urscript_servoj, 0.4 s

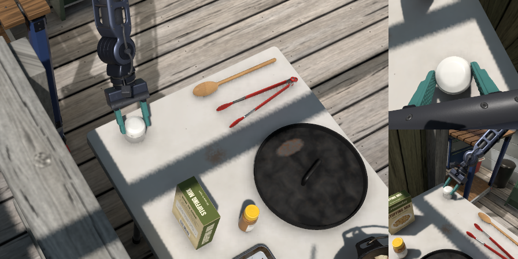R joints -90 70 -47 116 -32 -8 -68, 660 352 52, 64 -9 -76, -13 -99 1, 61. Camera 1423 -108 1642, -37 33 -87, 52 85 10
servoj([-1.5651, 1.2301, -0.8241, 2.0320, -0.5512, -0.1366, -1.1951])
rq_move(114)

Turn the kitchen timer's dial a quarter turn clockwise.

servoj([-1.4229, 1.1411, -0.6472, 1.9125, -0.4520, 0.2391, -1.0848])
rq_move(138)
